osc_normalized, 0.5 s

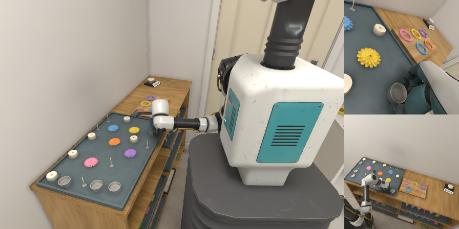R 302 -430 33, 1 -2 -100, 21 -98 2, 25, tips 15 19 124, 15 75 125, 6 44 73, -10 40 65, -22 39 59. Base. Camera 234 415 650, -3 -85 -52, -100 1 4

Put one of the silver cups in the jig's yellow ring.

[0.010, -0.017, 0.075, 0.000, 0.000, 0.000, 0.79, 0.000, 0.000, 0.000, 0.000, 0.000, 0.000, 0.000, 0.000, -0.007, 0.000, 0.006, -0.008, 0.005, 0.000, -0.006, 0.000, 0.000, 0.000]
